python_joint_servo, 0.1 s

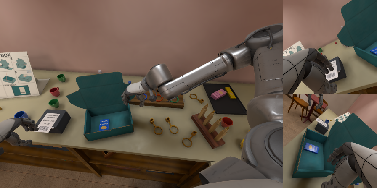R joints 74 71 -100 132 35 -34 52, 533 -152 163, 5 -1 -100, 62 79 2, 57, tips 13 15 134, 24 88 136, 7 88 135, -12 88 131. L joints 23 84 -53 135 20 -41 72, 530 304 169, 15 -13 -98, -95 25 -18, 36, tips 14 -25 134, 25 -76 135, 6 -77 135, -12 -77 131. Torso joints 773. Base. Head -22 46. Camera 130 -29 673, 64 -26 -72, -37 -93 0
right.servo_j([1.297, 1.238, -1.742, 2.306, 0.611, -0.600, 0.912])
right.gripper.move(0.057)
right.move_thumb(0.013, 0.015, 0.134)
right.move_index(0.024, 0.088, 0.136)
right.move_middle(0.007, 0.088, 0.135)
right.move_ring(-0.012, 0.088, 0.131)
left.servo_j([0.410, 1.472, -0.918, 2.351, 0.353, -0.712, 1.251])
left.gripper.move(0.036)
left.move_thumb(0.014, -0.025, 0.134)
left.move_index(0.025, -0.076, 0.135)
left.move_middle(0.006, -0.077, 0.135)
left.move_ring(-0.012, -0.077, 0.131)
torso.move(0.773)
base.move(0.000, 0.000, 0.000)
head.move(-0.384, 0.802)

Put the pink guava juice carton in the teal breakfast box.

right.servo_j([1.217, 1.386, -1.708, 2.350, 0.546, -0.624, 0.973])
right.move_thumb(0.013, 0.014, 0.134)
left.servo_j([0.410, 1.470, -0.919, 2.351, 0.353, -0.714, 1.250])
left.move_thumb(0.014, -0.024, 0.134)
